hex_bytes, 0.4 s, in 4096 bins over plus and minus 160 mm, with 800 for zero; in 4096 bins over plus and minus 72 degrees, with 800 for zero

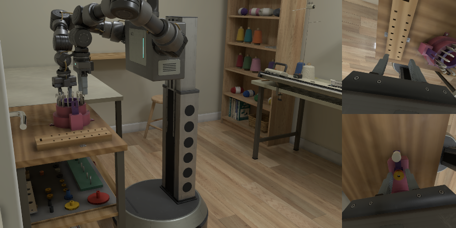R -530 452 1727, 0 100 0, 83 0 56, 34. L -353 319 1386, 0 100 0, -45 0 90, 55. Base. Camera 531, 0 29 96, 100 -2 0

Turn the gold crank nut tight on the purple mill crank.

80380380280180029FB0E800800800800800800804800800800
